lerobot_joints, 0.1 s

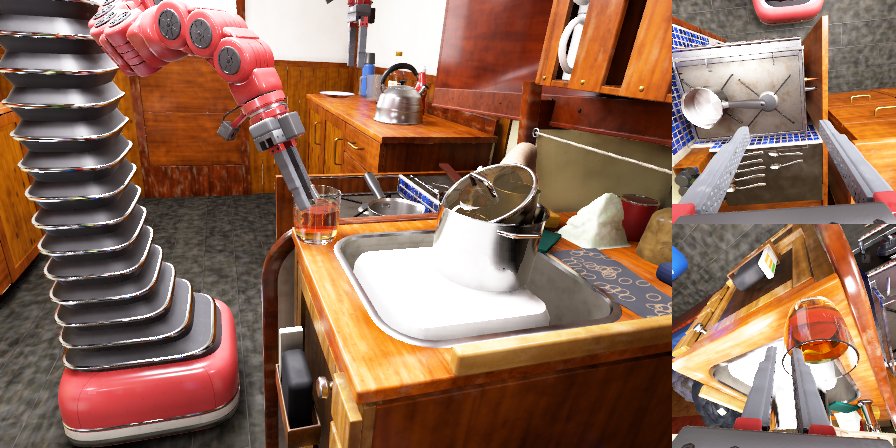R joints 44 4 28 24 57 -26 -1, 376 -602 903, 38 -28 -88, 60 80 0, 16. L joints 23 33 -32 2 7 -34 43, 610 -72 1102, 0 0 -100, 0 100 0, 80. Torso joints 818. Camera 249 -1230 1131, 25 89 -39, 97 -25 5
{"right_j1.pos": 44.2, "right_j2.pos": 3.8, "right_j3.pos": 27.6, "right_j4.pos": 24.2, "right_j5.pos": 57.2, "right_j6.pos": -25.8, "right_j7.pos": -1.1, "right_grip.pos": 20, "left_j1.pos": 23.3, "left_j2.pos": 32.6, "left_j3.pos": -32.5, "left_j4.pos": 2.2, "left_j5.pos": 7.3, "left_j6.pos": -34.0, "left_j7.pos": 43.0, "left_grip.pos": 100, "t1.pos": 818.2}

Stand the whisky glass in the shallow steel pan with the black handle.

{"right_j1.pos": 43.7, "right_j2.pos": 3.7, "right_j3.pos": 27.5, "right_j4.pos": 24.1, "right_j5.pos": 56.9, "right_j6.pos": -25.5, "right_j7.pos": -1.3, "right_grip.pos": 20, "left_j1.pos": 23.3, "left_j2.pos": 32.6, "left_j3.pos": -32.5, "left_j4.pos": 2.2, "left_j5.pos": 7.3, "left_j6.pos": -34.0, "left_j7.pos": 43.0, "left_grip.pos": 100, "t1.pos": 818.2}
